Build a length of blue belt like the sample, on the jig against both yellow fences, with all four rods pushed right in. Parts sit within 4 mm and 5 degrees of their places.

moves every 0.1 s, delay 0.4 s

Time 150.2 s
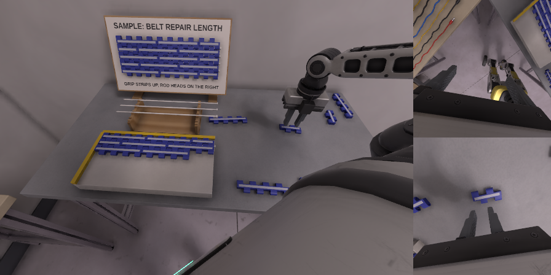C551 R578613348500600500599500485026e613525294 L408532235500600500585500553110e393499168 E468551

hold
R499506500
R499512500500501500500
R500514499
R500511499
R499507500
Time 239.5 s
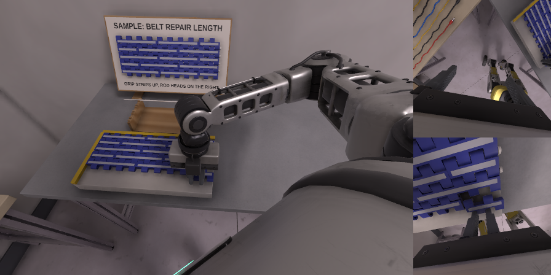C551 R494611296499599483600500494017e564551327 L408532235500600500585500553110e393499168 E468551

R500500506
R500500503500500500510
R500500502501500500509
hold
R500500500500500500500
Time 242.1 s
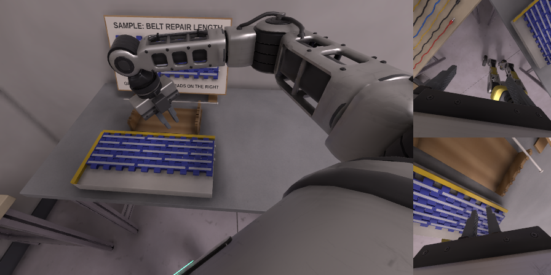C551 R473594340526596513567472569020e531535329 L408531235500600500585500553110e393498168 E468551

R481501536507482499500e485497494
R481501536507482499500e485500494
R481501536507481500500e486502495
R482504535507481501500e489504496
R484513529506482502500
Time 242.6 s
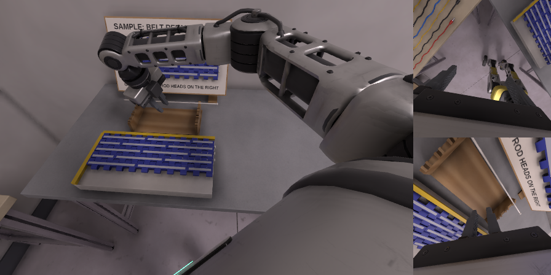C551 R464594358522593530543463582020e521534326 L408532235500600500585500553110e393499168 E468551

R488523521506484502500
R494526512505488501500
R497521505503492501500
R499512501501496501500
hold
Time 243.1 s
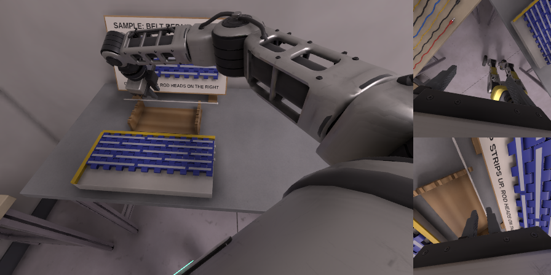C551 R455598375509588546514453587020e515537324 L408532235500600500585500553110e393499168 E468551

hold
hold
R500506503
R501511507
R500512507
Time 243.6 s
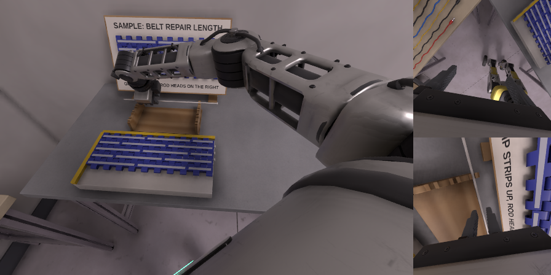C551 R453605377504587550506450587020e516540324 L408532235500600500585500553110e393499168 E468551

R500510505
R500506503
R500503503
hold
hold
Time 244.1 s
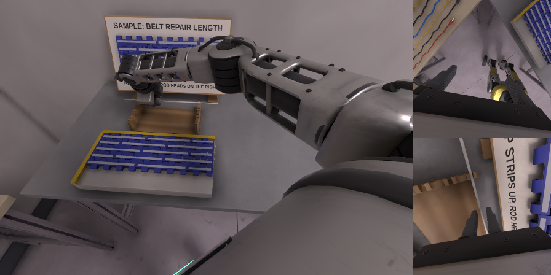C551 R454610380504587550506450587020e514543322 L408532235500600500585500553110e393499168 E468551

hold
R500500500501500500480
hold
hold
hold
hold
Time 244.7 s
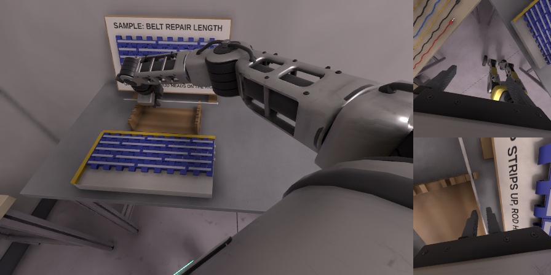C551 R454610381504586550506450586005e514544322 L408532235500600500585500553110e393499168 E468551

hold
R506489495498500500500
R513480489496500500500
R526483478492500501500e539482519
R538492469489500501500
R545497465486500501500
R545499463485500501500
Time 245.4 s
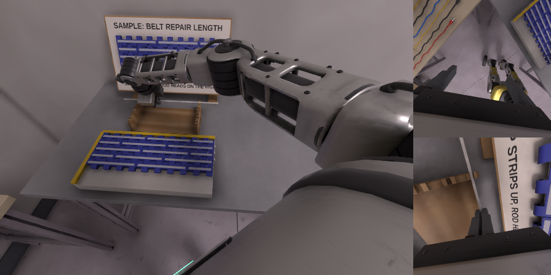C551 R455607379504587549506451587003e519540325 L408532235500600500585500553110e393499168 E468551

R545500463485500500500
R545501462486500500500e549497500
R545501463486500501500e547496497
R545500463485500501500e548498493
R545500463485500500500e546499490
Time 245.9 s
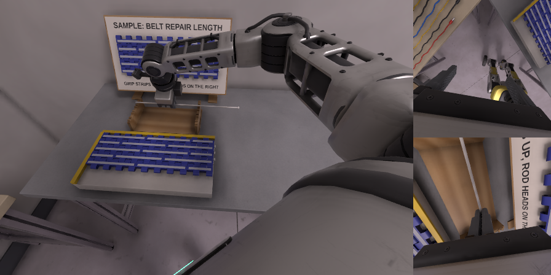C551 R476604362501596529507471595003e547536331 L408532235500600500585500553110e393499168 E468551

R545501462486500500500e545498487
R545501462486500500500
R545500463485500501500
R545500463485500501500
R545500463485500501500
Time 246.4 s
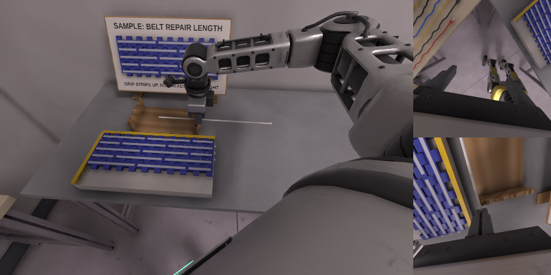C551 R501604342500600504507496600003e573535327 L408532235500600500585500553110e393499168 E468551

R545500463486500500500
R545500463486500500500
R545501463486499501500
R543504464486500501500
R533515471491500500500
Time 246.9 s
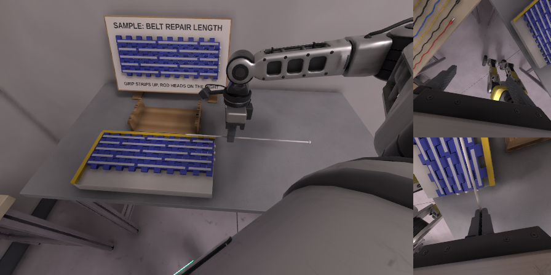C551 R528604320498597476507524597003e596534314 L408532235500600500585500553110e393499168 E468551

R521524480496500500500
R503520490
R488511498
R488504501
R495501501500500500500
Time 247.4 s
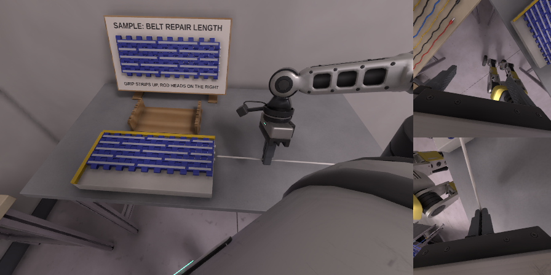C551 R547610304497591458506542591003e609531300 L408532235500600500585500553110e393499168 E468551

hold
hold
R500501499
R500501499500499499500
R498501499
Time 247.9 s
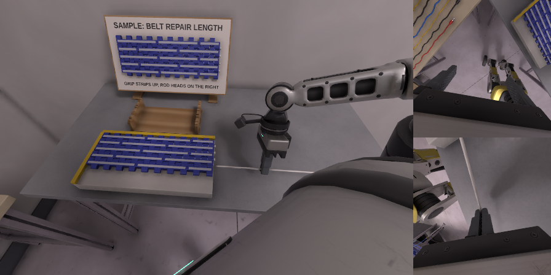C551 R544613303497591458506542591003e607533303 L408532235500600500585500553110e393499168 E468551

R495500500
R494500500
R493500501
R492500501
R492500501
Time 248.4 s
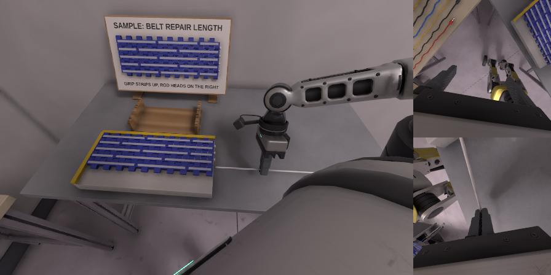C551 R542613303498591458506542591003e606534304 L408532235500600500585500553110e393499168 E468551

hold
R499500500
hold
hold
hold
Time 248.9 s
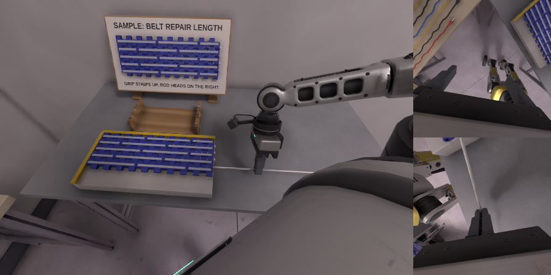C551 R539613303498591458506542591003e603535307 L408532235500600500585500553110e393499168 E468551

R489500500
R478500501e483503517
R469500503
R464500504
R462500502
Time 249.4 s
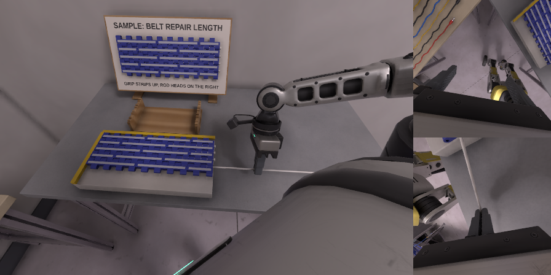C551 R537613303498591458506542591003e602535308 L408532235500600500585500553110e393499168 E468551

R463499503
R470500503
R477500502500500501500
R486500501
R494500500500500500519
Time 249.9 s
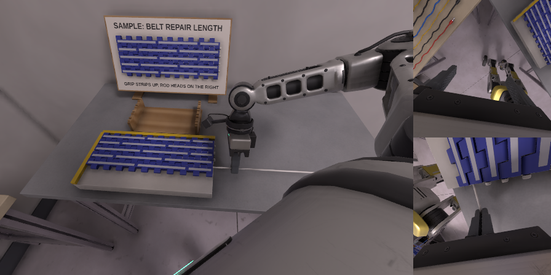C551 R518613305499591458506542591003e587539320 L408532235500600500585500553110e393499168 E468551

hold
hold
hold
R503500500
R515500499
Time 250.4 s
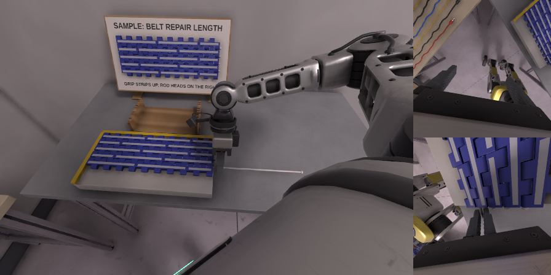C551 R512613305498591458506542590022e581541323 L408532235500600500585500553110e393499168 E468551

R530500498
R544501497
R552501496
R555501496
R555501496500500500500
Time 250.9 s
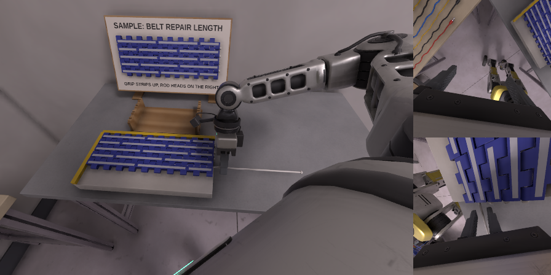C551 R521613305498591458506542591022e587540320 L408532235500600500585500553110e393499168 E468551

R556501496
R556501496
R554501495e525486461
R550501496e520488462
R540500498
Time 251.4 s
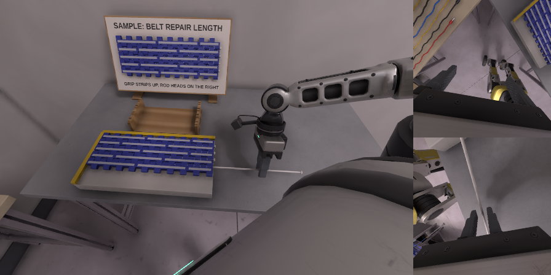C551 R548614303497591458506542591022e609532301 L408532235500600500585500553110e393499168 E468551

R528500498
R514500499
hold
hold
hold
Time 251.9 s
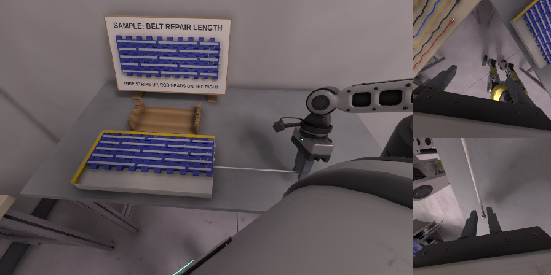C551 R572614301498591458506542591022e618525283 L408531235500600500585500553110e393499168 E468551

hold
R500500502500501500485
R498499504
R489498503
R478498502
R468497501
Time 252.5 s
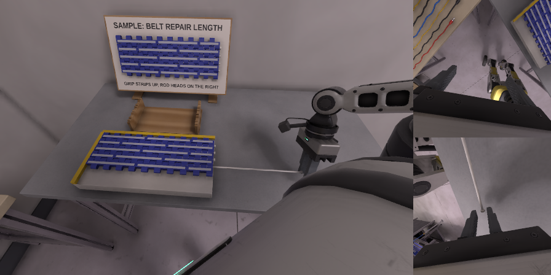C551 R573614301498591458506542590011e618525283 L408532235500600500585500553110e393499168 E468551

R462497501500500501497
R460498502500500501505
R459499503
R459500503504500500500
R460500503509500500500
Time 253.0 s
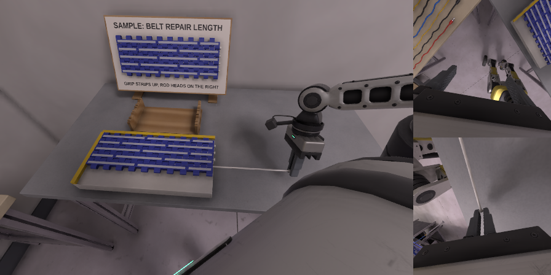C551 R560613302497591458506542591008e615528291 L408532235500600500585500553110e393498168 E468551

R461500503512500500500
R461500504514500500500
R461501504514500499500e473507528
R461501504514500499500
R461500504514500499500
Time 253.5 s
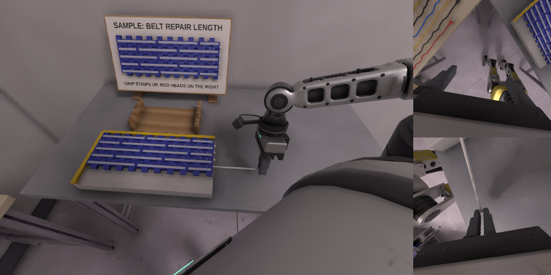C551 R536613304498596471506529595008e604534306 L408532235500600500585500553110e393498168 E468551

R463500503513500500500
R468500503510500500500
R475500502506500500500
R484500502
R493500501501500500510
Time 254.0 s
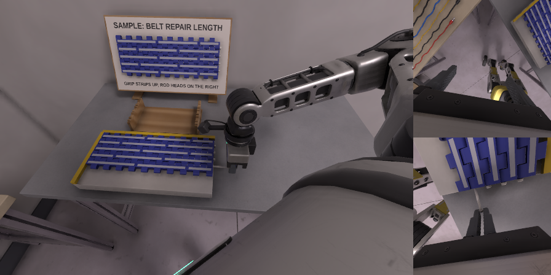C551 R517613306500600494506506600008e585539321 L408532235500600500585500553110e393498168 E468551

R497500500500500500506
hold
R497500500500500501500
hold
hold
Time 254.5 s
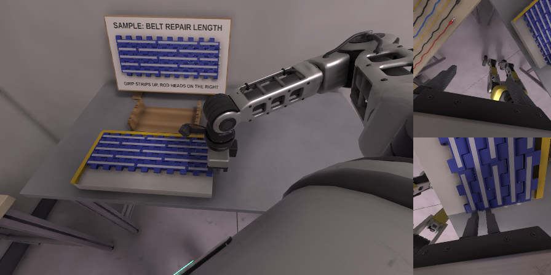C551 R509613307501600500507500600015e576541325 L408531235500600500585500553110e393498168 E468551

hold
R500495500
R503489500
R507479501
R512472503500500500521
R520469510
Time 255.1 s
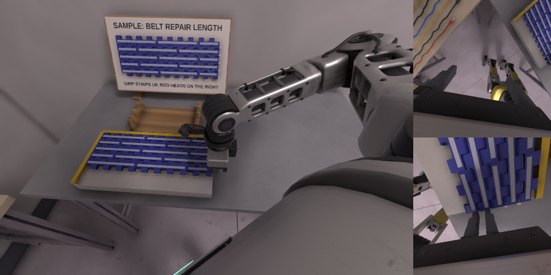C551 R510611306500600500507500600014e577541325 L408532235500600500585500553110e393498168 E468551

R529471519500500500530
R536477525
R538483528500500500508
R537486529
R534487527
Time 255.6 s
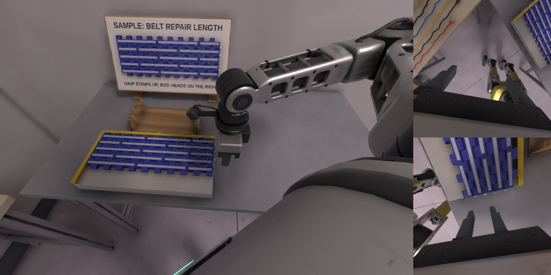C551 R518598311500600500507500600052e590534319 L408532235500600500585500553110e393499168 E468551

R526490521
R518494514
R509497507
R503499502
hold
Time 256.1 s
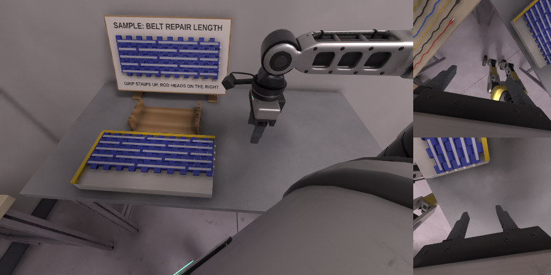C551 R538590326499600500507500600060e606530304 L408531235500600500585500553110e393499168 E468551

hold
hold
hold
hold
hold
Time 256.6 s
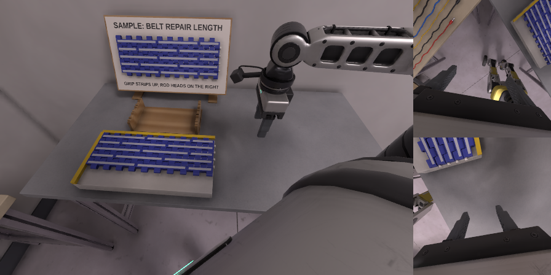C551 R539589327500600500507500600060e607530303 L408532235500600500585500553110e393499168 E468551

hold
hold
hold
hold
hold
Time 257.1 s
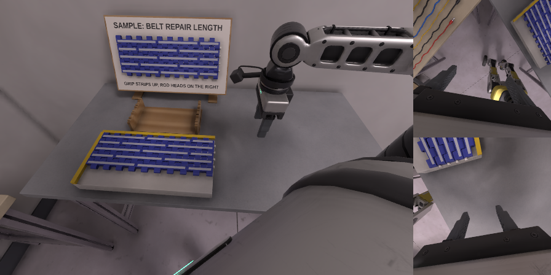C551 R539589327500600500507500600060e607530303 L408532235500600500585500553110e393498168 E468551

done
